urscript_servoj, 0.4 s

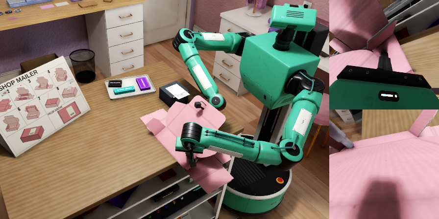R joints 105 3 -113 102 -130 70 -74, 608 111 878, 73 11 -68, 15 -99 0, 100. L joints 80 35 -69 72 100 -101 95, 674 220 903, -21 -31 -93, 84 -54 -1, 0. Torso joints 515. Base. Camera 1169 931 1864, -35 -68 -64, -90 44 3
servoj([1.8297, 0.0493, -1.9791, 1.7820, -2.2763, 1.2250, -1.2934]) # right
rq_move(24) # right
servoj([1.3998, 0.6177, -1.2040, 1.2496, 1.7403, -1.7658, 1.6617]) # left
rq_move(255) # left
set_torso([0.515])
set_base([0.000, 0.000, 0.0000])

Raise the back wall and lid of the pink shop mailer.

servoj([1.8136, 0.0478, -1.9855, 1.7627, -2.2507, 1.2078, -1.3139]) # right
servoj([1.3463, 0.6615, -1.1086, 1.1770, 1.8708, -1.7046, 1.7854]) # left
set_torso([0.514])
set_base([0.000, 0.000, -0.0012])
